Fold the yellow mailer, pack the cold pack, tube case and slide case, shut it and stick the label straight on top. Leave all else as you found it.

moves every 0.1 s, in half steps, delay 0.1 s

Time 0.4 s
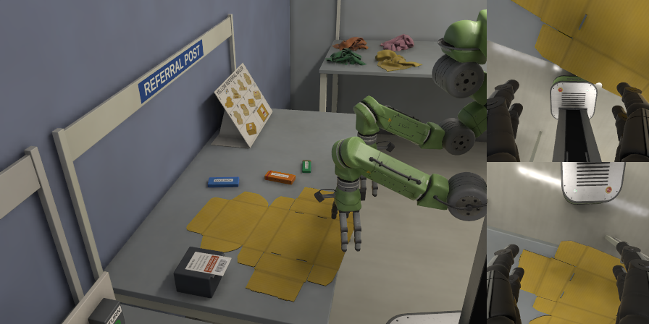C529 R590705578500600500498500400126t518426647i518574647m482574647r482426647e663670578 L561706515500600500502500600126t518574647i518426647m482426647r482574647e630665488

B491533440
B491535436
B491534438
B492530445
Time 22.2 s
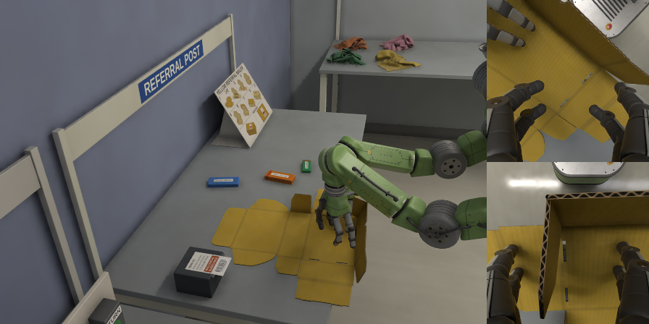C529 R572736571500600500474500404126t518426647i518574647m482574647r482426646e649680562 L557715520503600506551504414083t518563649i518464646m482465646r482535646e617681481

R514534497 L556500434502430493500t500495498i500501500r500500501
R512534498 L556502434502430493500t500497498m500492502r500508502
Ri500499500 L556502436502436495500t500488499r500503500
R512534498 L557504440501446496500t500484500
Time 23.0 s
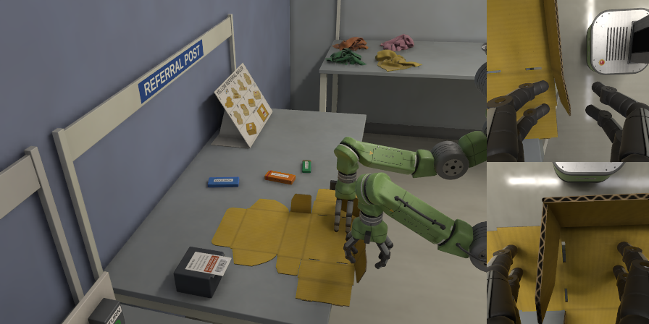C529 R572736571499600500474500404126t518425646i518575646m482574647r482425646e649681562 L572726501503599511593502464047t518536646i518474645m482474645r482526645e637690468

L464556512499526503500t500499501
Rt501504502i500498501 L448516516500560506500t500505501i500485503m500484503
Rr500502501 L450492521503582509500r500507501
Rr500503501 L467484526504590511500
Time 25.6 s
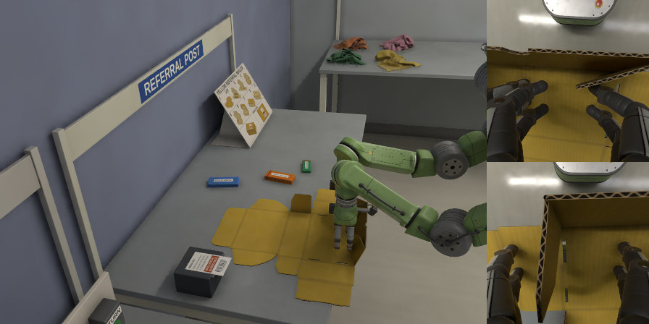C529 R572736571499600501474500404126t518425647i518575646m482574646r482426647e649680562 L565730534503599510476510403054t518535646i518465646m482465646r482535647e622687483

Rr500503501 Lt501500500
Lt500500501
Rt500508503i500492503m500498502 L498500501
Rr500503501
R511532496
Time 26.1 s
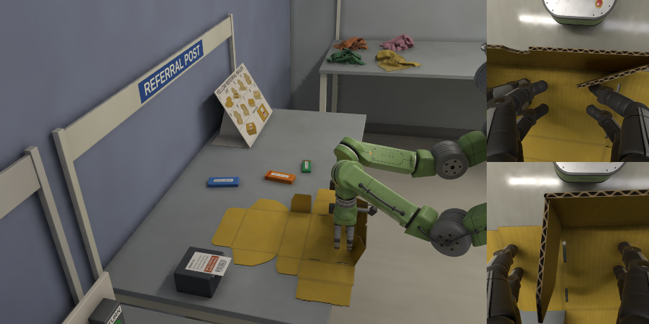C529 R572736571499600501474500404126t518425646i518575646m482575647r482426647e649680562 L564730534503599510476510403054t518535647i518465646m482465646r482535647e622687483

R509524497m500497501 L498502501500502500500t500501500
R508516497499502498500i500491503
R511516496499504498500 L500500500500504500500
R513516494499506498500 L499500498500506500500t500500499
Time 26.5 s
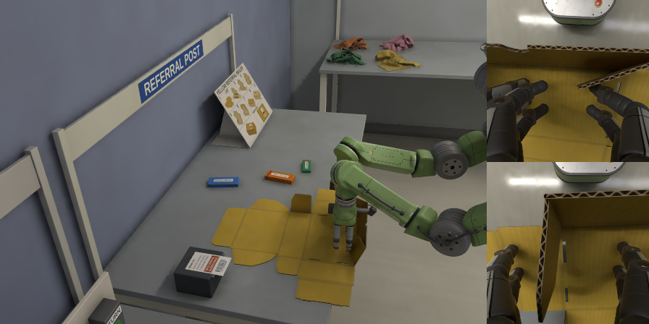C529 R572736571499600500473500404126t518426647i518574647m482574647r482426647e649681562 L564730534503599510475510404055t518536647i518465646m482465646r482535647e622687483

R514516493499506498500r500503500 L501500497500506500500
R515520495499506498500t501507502i500493502m500498500
R515528495
R515534495t502507502i500494502r500502501 L500500500
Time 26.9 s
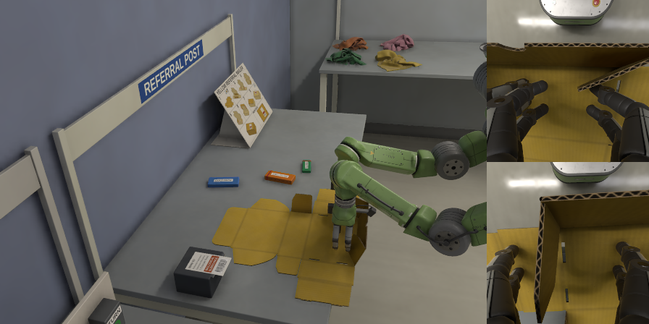C529 R573736571499600500470500405126t517426647i518573647m482574647r482427646e650681562 L564730534503599510472510405055t518536646i518465646m482465646r482535647e622687483

R515536495
hold
Rt503508503 Lt500499501
hold
Rr500502502 L495500498
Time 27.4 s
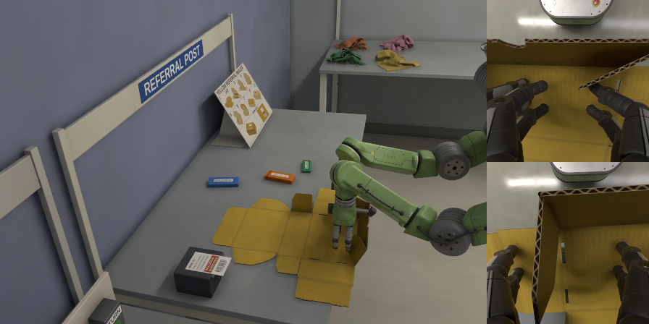C529 R573736571498600500470500405126t518426646i518573647m482574646r482426646e650681562 L564730534503599510472510405055t518536647i518465646m482465646r482535647e621687483

Ri500495503 L484500491
Ri500495502 L473498482
L459498468
Ri500496502 L455500454
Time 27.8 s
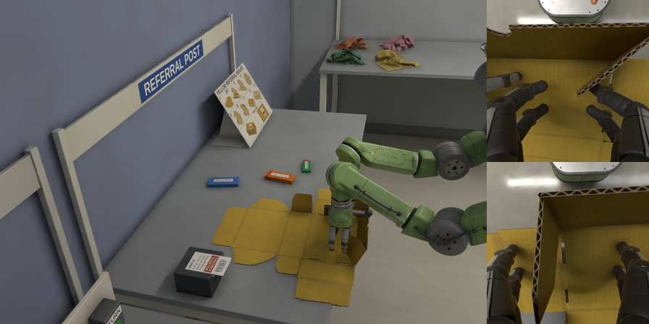C529 R573736571498600501470500404126t518426647i518573647m482574646r482426647e650681562 L558730529503599510472511405054t518535647i518465646m482465646r482535647e618686482

Rm500499501 L465502442
Rt502508502 L470500445
L456498471t500501500
Rr500501500 L439496496
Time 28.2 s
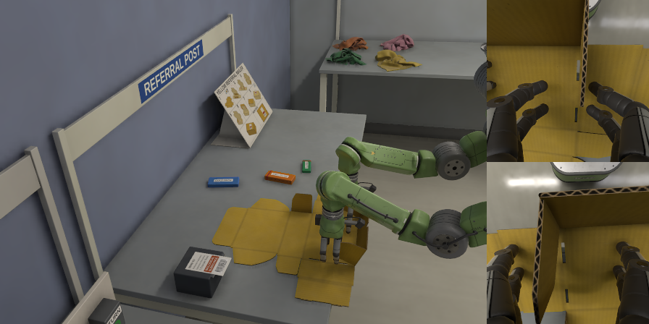C529 R573736571498600501470500405126t519427646i518574647m482574647r482426647e650681562 L550730519503599510472511405054t518535647i518465646m482465646r482535647e615685480

L434496506
Ri500496501 L430494501506500498500
L419486475520500491500
R515536495500502500500t502507503 L412476452533500484500
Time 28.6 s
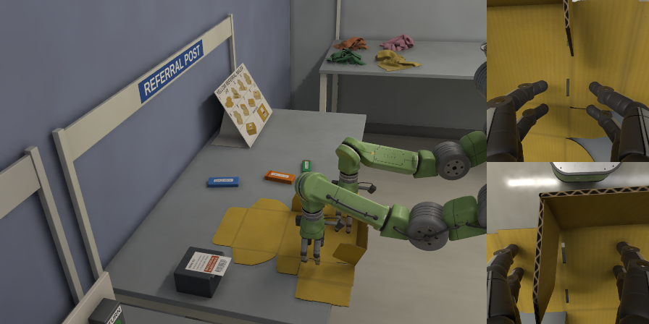C529 R573736571498600501470500405126t519427646i518574647m482574647r482426647e650681562 L534728518507598516472518406055t518536647i518465646m482465646r482535647e601679481

R515536495502502506500 L410474442538500482500
R516536497504502511500t501507503 L425480448533500484500
R516538497503502516500 L458498470518498492500
R514538497504502518500i500497502 L487516492
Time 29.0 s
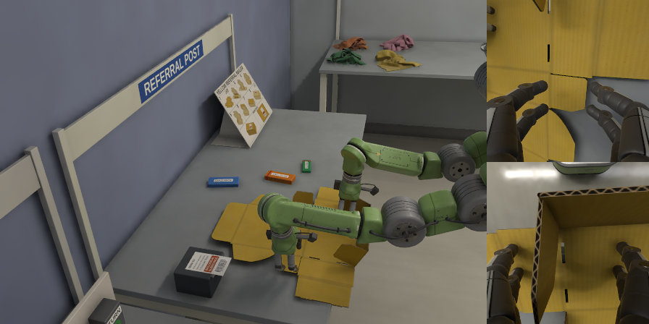C529 R573735570488599503470500404126t519426646i518573647m482573647r482426646e657684561 L519724508518591538476542412055t518536647i518465646m482465646r482535647e584669474

R515538499504502518500 L499528504
R513540500503502514500 L499528511
R508540499500502506500i500498501 L501522521
L504512530
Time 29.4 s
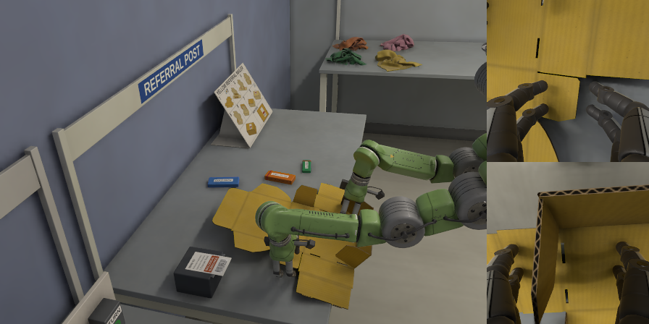C529 R574735570477597507470500405126t519426647i518573647m482574647r482426646e664686560 L520729510518591538476542412055t518536647i518465646m482464646r482535647e584670475

L504504530
R506540500m500500499 L507494525
Rt501508503 L509474514502500499500
R506540500497502497500i500498500 L509462507t500498499
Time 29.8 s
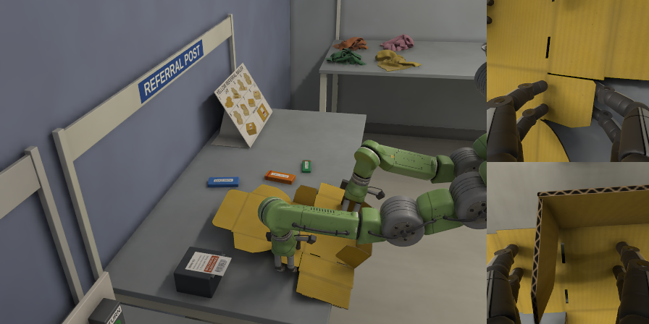C529 R574735570477597507470500405126t519426647i518573647m482574646r482426646e664686560 L521727515517591538476542412056t518537647i518465646m482464646r482535647e586671476

R506540500496502489500i500499500r500502501 L505466513
R504538501493502481500m500500501 L502474523496500499500
R506538500492502477500t500507502 L502482535492500501500
R506536500492502477500 L502488548488500502500
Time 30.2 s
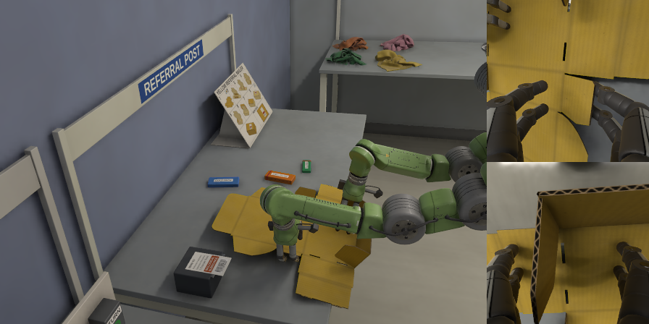C529 R574736570487599504470500405126t519426647i518574646m482574646r482426647e658684561 L523721519517592536476539411055t518536646i518465646m482464646r482535647e586670479

R508536499492502477500 L503496558486502503500
R510536499493502479500 L505504564485500505500t500498500
R510534499 L512508566485500505500
L517510562487500505500
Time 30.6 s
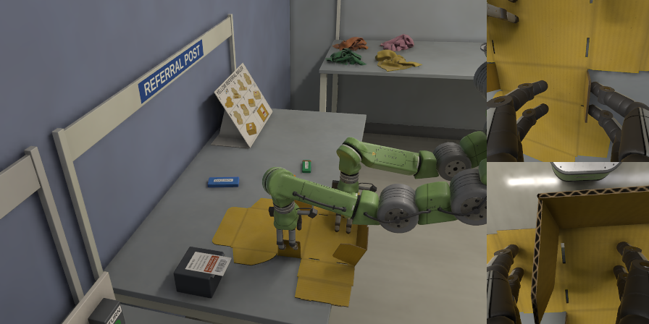C529 R573736570499600501470500405126t518426646i518574646m482574647r482426647e650681562 L524721532514596526474529408054t518535646i518465646m482464646r482536647e586668488

L516518554489500504500r500499500
Rt501506503 L512526547491500503500
Ri500498502 L510528535t500500501
L506524523498500501500t500501500r500498500
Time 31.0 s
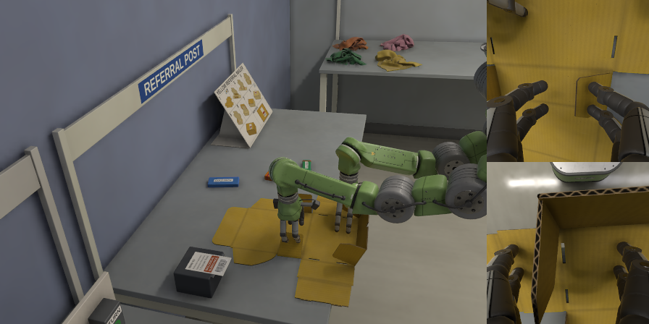C529 R573736570498600501470500405126t518426647i518574646m482574647r482426647e650681562 L527726542512598519474521406053t518534646i518465646m482464646r482537647e587667495

Rm500499501 L505518515t500501500
L501510508
Rt500505502 L501508502
Rt500505501i500499500 Lr500498499
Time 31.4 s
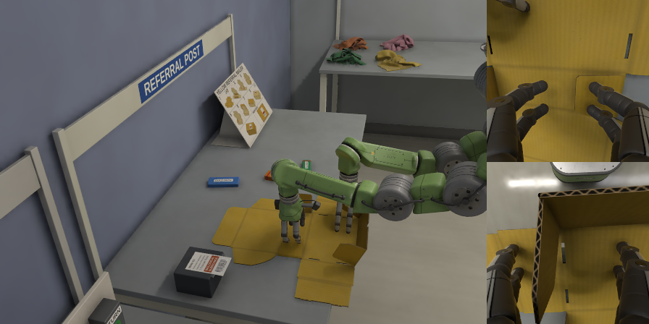C529 R573736570498600501470500405126t518426647i518574647m482574647r482426647e650681562 L527729544512598518474521406054t518535647i518465646m482464646r482536647e587667496

Rm500498500r500501501
Rt501504501
Lr500499500
Rr500501500
R510514499 L493496498499498504500r500500501
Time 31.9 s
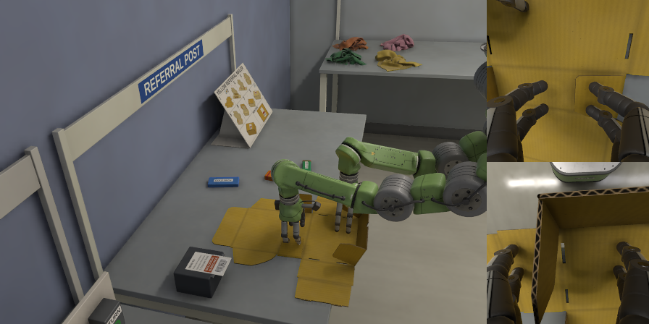C529 R573736570498600501470500405126t518426646i518574647m482574646r482426647e650681562 L527729544512598518474521406054t518535647i518465646m482464646r482535646e587667496

R504484501 L484492491498498513500
R475474509500500500500 L474488481498498524500
R438480517501498502500t500499500m500499500 L470482474496496531500
R422490508501498502500t499497499i500501500m500501500r500499500 L464480470495496535500r500501500
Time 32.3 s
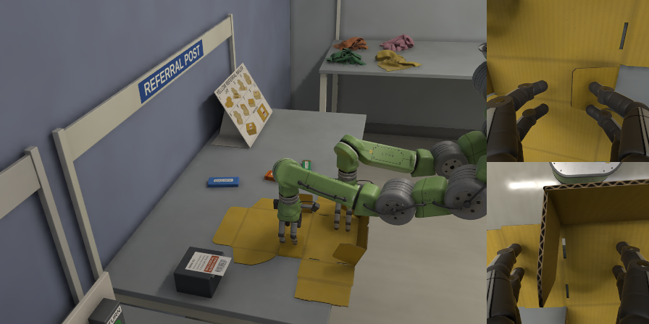C529 R569733572500600500470500405126t519430648i518573647m482573647r482427647e644679563 L522727541499599517473516405054t518535647i518465646m482464646r482535647e592672494

R420494490t499497499 L462482471496496537500t500499500i500501500m500501500r500499500
R437498458501498504500 L470490468496496531500t500493500i500507500m500507500r500493500
R461500431 L483498464495498521500t500488500i500512500m500512500r500488500
R474500414499498504500 L493500460494498515500t500488500i500512500m500512500r500488500
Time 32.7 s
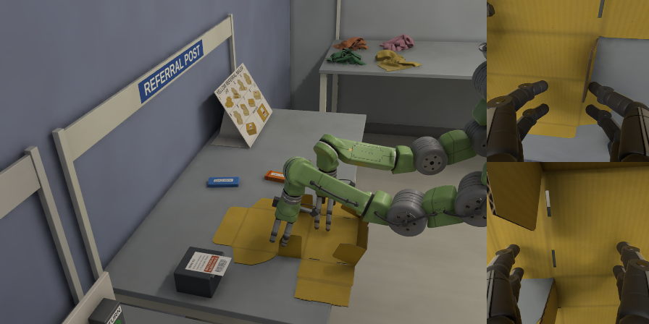C529 R554732567499600501471501404126t518427647i518574647m482574647r482426647e632676561 L514724534475596513473506404047t518531647i518468647m482468647r482531647e598678490

R479502410499496504500 L497502461496500512500t500488500i500512500m500512500r500487500
R484510429 L497502467497500510500t500488500i500512500m500512500r500487500
R489522457 L496502476497500510500t500492500i500508500r500495500
R501536478 L498500488t500495498i500507498m500507498r500493497
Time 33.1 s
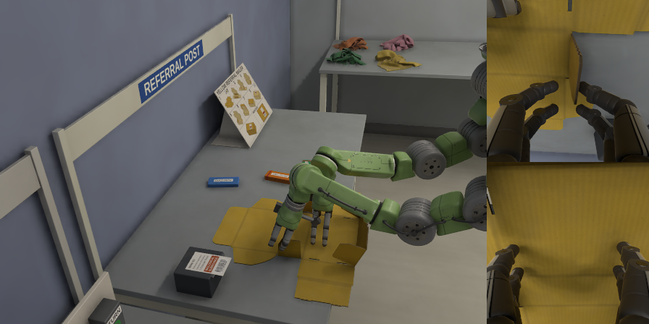C529 R550734550497600501473501404126t518427647i518574647m482574647r482426647e628676555 L512724526467594511473501404016t518515647i518483647m482483647r482516647e602682486

R511548490499500503500 Lt500498500i500503500m500502500r500496500
R518550498 Lt500498499i500503499m500503499r500496499
Ri500500499 L498504501t500495498i500508497m500508497r500492497
Ri500500499 Lt500498501i500502501m500502501r500498501
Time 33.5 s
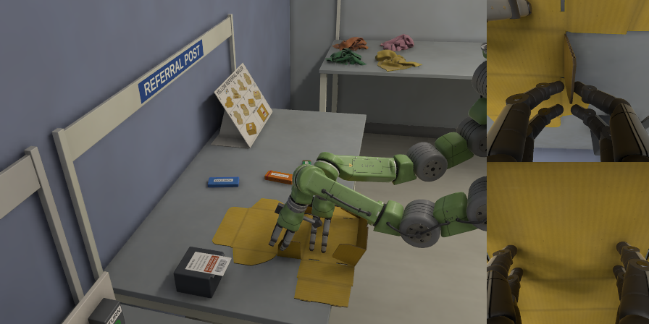C529 R549736548495600501473499404126t518424646i518574647m482574647r482425647e628677555 L513723526465593510473500404009t518512646i518487646m482487646r482512646e602682486

Rr500502500 Lt500498501i500502501m500502501r500498501
Rt502504502 Lt500498502i500501502m500501502r500499502
Rt502505502i500500501 Lt500496500i500504500m500504500r500496500
Rt502506502r500503501 Lt500495500i500505500m500504500r500496500
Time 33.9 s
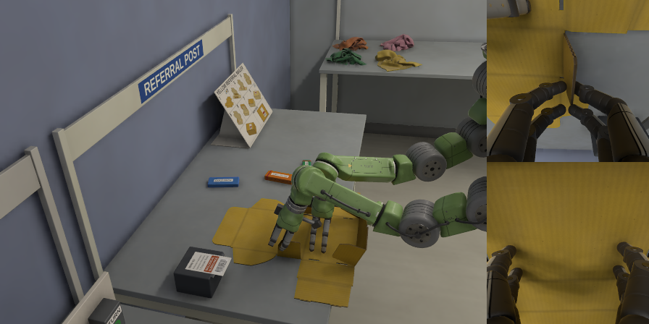C529 R549736548496600501473500404126t518423645i518574646m482574647r482425646e628677555 L512724525465593510473500404002t518509647i518491647m482491646r482508647e601682486

Lt500498499i500502499m500501499r500499499
Lt500494497i500509495m500508496r500492496
Rt501507503i500499501 Lt500489494i500517491m500515492r500485492
Lt500486493i500520490m500518491r500481491
hold
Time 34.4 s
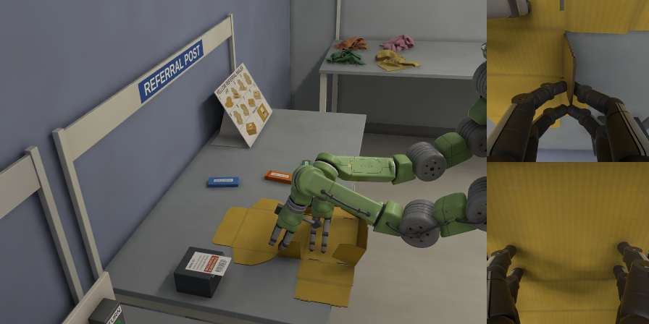C529 R549736548496600501473500404126t518424645i518575646m482574647r482426646e628677555 L512724526465593510473500404000t518507646i518493646m482494645r482504646e601682486

Rt502508504r500503502
Ri500498502
Rt502509504 Lr500483490
Rm500499500
L500498500
Rt501509503 L505494502
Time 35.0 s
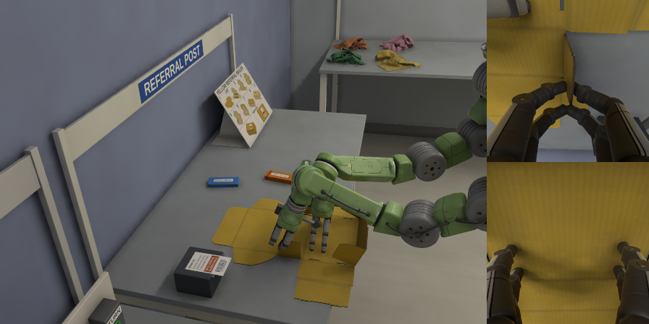C529 R549736548496600501473500404126t518424646i518575647m482574646r482426647e628676555 L513724526465593510473500404000t518507646i518493646m482494645r482504645e602682486

Rt501510503 L511488502501500502500
Ri500497501 L518484498501502504500
Rr500502500 L523480494502502506500
L526480491501500504500
